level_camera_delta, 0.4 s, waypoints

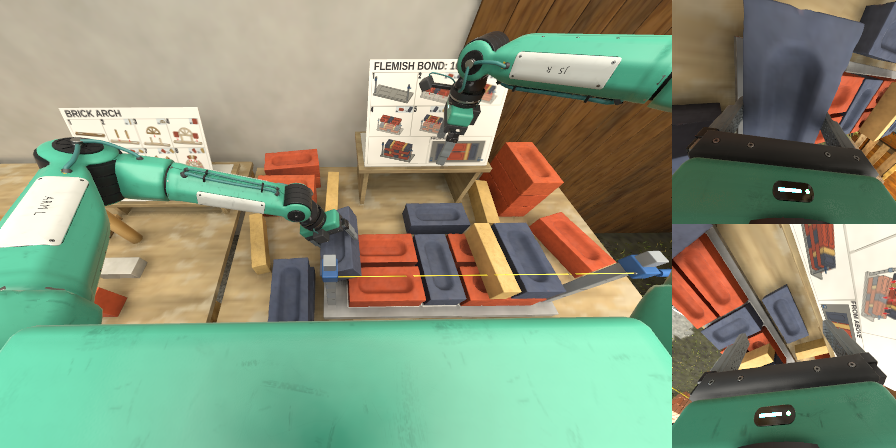R 291 394 522, 0 100 -1, 27 1 96, 110. L 4 596 338, 47 88 1, 88 -47 2, 102. Base. Head -1 56. Camera 735, 0 83 56, 100 0 0

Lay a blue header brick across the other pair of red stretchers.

R500500499501501501500 L526483500500500525490 B500500500
